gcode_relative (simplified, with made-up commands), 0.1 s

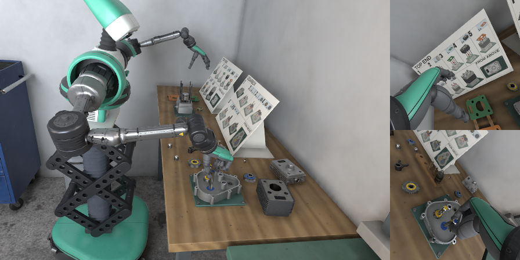R 456 -451 84, -1 2 -100, 86 51 0, 3, tips 15 33 124, 16 57 126, 6 45 62, -10 43 56, -22 42 51. L 502 485 225, 0 -1 -100, -99 -16 0, 96, tips 15 12 123, 21 -106 124, 4 -106 125, -13 -107 122, -28 -104 102. Base. Camera 280 -1146 574, 13 89 -43, 99 -10 10

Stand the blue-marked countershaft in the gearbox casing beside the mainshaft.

T1 G91 G1 X0.1 Y0.2 Z-2.0 A0.0 B0.0 C0.0 S0.0
